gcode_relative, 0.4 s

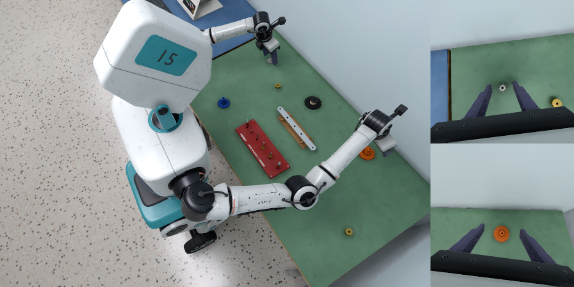R 736 -291 103, 47 -3 -88, -7 -100 0, 100. L 653 303 30, 30 3 -95, 10 -100 0, 60. Base. Camera 55 -450 1056, 14 41 -90, 89 -45 -7

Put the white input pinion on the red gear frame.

T2 G91 G1 X0.0 Y-0.1 Z-3.9 A0.0 B0.0 C0.0 S32.1
